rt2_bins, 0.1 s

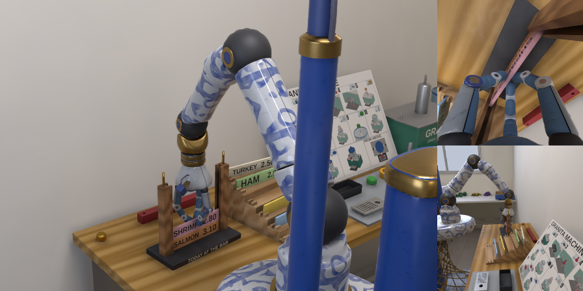R 497 -33 74, -6 1 -100, 99 10 -6, 11, tips 0 -16 146, 10 7 145, -10 7 144. Base. Camera -671 797 865, 73 -56 -38, -61 -79 1

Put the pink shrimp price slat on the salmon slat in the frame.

0 128 128 129 128 128 128 204 128 126 128 129 128 128 128 128 128 128 128 128
